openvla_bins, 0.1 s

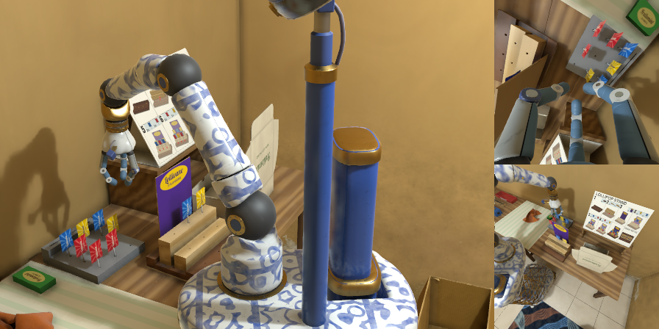R -344 39 1763, -1 90 44, -85 -24 46, 25, tips 0 -21 147, 18 10 146, -18 10 146. Base. Camera 1038, 0 -90 -43

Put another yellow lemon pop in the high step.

119 139 139 127 128 125 45 128 128 128 128 128 128 128 128 128 128 128 128
